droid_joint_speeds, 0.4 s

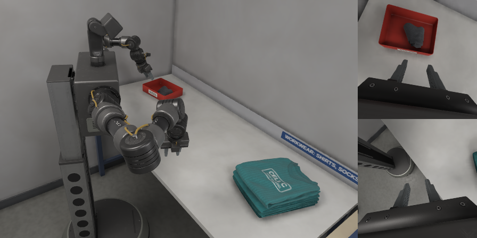R joints 130 76 -116 142 -72 24 73, 329 -341 271, 1 34 -94, 100 -5 0, 39. L joints 101 100 -98 126 -75 -22 -36, 369 595 200, 42 21 -88, 50 -87 3, 51. Torso joints 791. Base. Camera 99 -1268 1046, 22 82 -53, 97 -23 6

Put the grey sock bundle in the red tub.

done
